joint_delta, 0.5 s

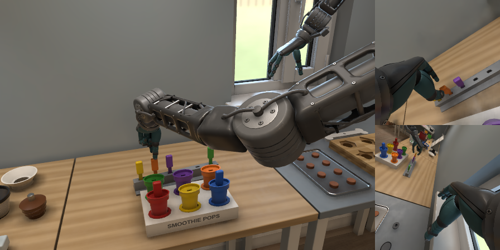R joints 2 139 -39 138 37 4 70, 355 -379 293, 0 0 -100, 91 42 0, 96, tips 15 -12 123, 21 106 124, 4 106 125, -13 107 122. L joints 53 24 -57 60 66 -51 -23, 683 132 131, 1 1 -100, -70 71 0, 16, tips 15 -25 124, 15 -69 125, 6 -43 74, -10 -41 66. Torso joints 523. Base. Camera 235 801 568, 40 -83 -40, -91 -42 -4

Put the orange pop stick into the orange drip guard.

L491487497472497518483492t500495500i500505500m500500500r500500499 B500500500
